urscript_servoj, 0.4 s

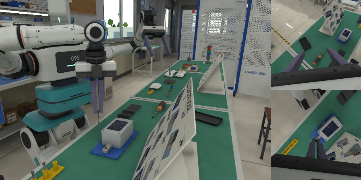R joints 116 35 -100 92 -69 94 -85, 475 -167 162, 0 0 -100, 63 77 0, 8. L joints 117 80 -72 112 -72 89 9, 441 323 312, 56 -32 -76, -50 -87 0, 94. Torso joints 254. Base. Camera 959 -608 427, -57 77 -29, 81 59 1
servoj([2.0217, 0.6082, -1.7526, 1.5983, -1.2041, 1.6425, -1.4855]) # right
rq_move(240) # right
servoj([2.0365, 1.3989, -1.2537, 1.9507, -1.2643, 1.5502, 0.1557]) # left
rq_move(67) # left
set_torso([0.254])
set_base([0.000, 0.000, 0.0000])

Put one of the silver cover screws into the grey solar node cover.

servoj([1.9471, 0.3599, -1.6546, 1.4219, -1.2341, 1.6696, -2.1994]) # right
rq_move(254) # right
servoj([2.0366, 1.3991, -1.2534, 1.9495, -1.2630, 1.5501, 0.1545]) # left
